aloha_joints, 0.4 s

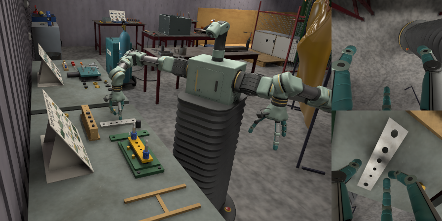R joints 108 92 -118 121 -126 97 -60, 312 -475 61, 0 0 -100, -51 -86 0, 47, tips 0 -70 147, 10 6 147, -10 6 147. L joints 122 86 -98 132 -122 134 -92, 290 402 229, 0 0 -100, 0 -100 0, 142, tips 0 82 147, 71 -41 147, -71 -41 147. Torso joints 380. Base. Camera 1349 572 753, -76 -51 -41, -58 81 7
[2.134, 1.504, -1.717, 2.296, -2.133, 2.346, -1.608, 1.00, 0.000, 0.082, 0.147, 0.071, -0.041, 0.147, -0.071, -0.041, 0.147, 1.879, 1.610, -2.068, 2.107, -2.193, 1.694, -1.040, 0.33, 0.000, -0.070, 0.147, 0.010, 0.006, 0.147, -0.010, 0.006, 0.147, 0.380, 0.000, 0.000, 0.000]

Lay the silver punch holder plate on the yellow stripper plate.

[2.134, 1.504, -1.717, 2.296, -2.133, 2.346, -1.608, 1.00, 0.000, 0.082, 0.147, 0.071, -0.041, 0.147, -0.071, -0.041, 0.147, 1.860, 1.599, -2.082, 2.099, -2.187, 1.653, -1.010, 0.32, 0.000, -0.070, 0.147, 0.010, 0.006, 0.147, -0.010, 0.006, 0.147, 0.380, 0.000, 0.000, 0.000]
